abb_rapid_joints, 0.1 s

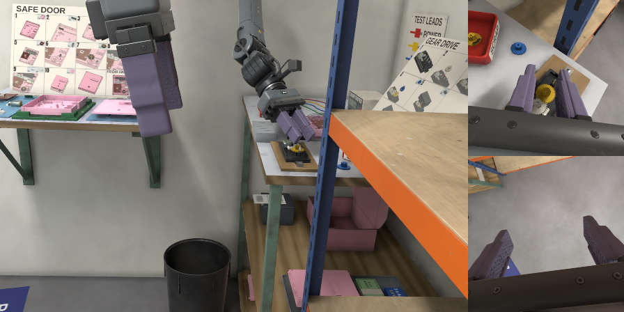R joints 30 80 -43 104 -67 -11 -94, 420 -476 1026, 20 6 -98, 34 -94 1, 94. L joints 43 37 -106 88 22 -20 -119, 482 68 858, 66 -51 -55, -62 -79 -1, 29. Torso joints 576. Base. Camera 625 -873 1136, -29 90 -34, 95 32 5
T_ROB_R: MoveAbsJ [29.7,80.4,-43.0,103.9,-67.3,-11.3,-93.7], vmax, fine, tool0;
T_ROB_R: g_MoveTo 94.0;
T_ROB_L: MoveAbsJ [42.8,36.9,-105.9,87.8,22.1,-19.9,-118.9], vmax, fine, tool0;
T_ROB_L: g_MoveTo 29.1;
Set_torso [575.8];
Set_base [0.0,0.0,0.0];

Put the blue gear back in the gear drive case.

T_ROB_R: MoveAbsJ [29.7,80.4,-43.0,103.8,-67.3,-11.3,-93.8], vmax, fine, tool0;
T_ROB_L: MoveAbsJ [44.3,34.5,-103.8,83.8,19.7,-20.1,-115.6], vmax, fine, tool0;
Set_base [-0.1,0.2,0.0];
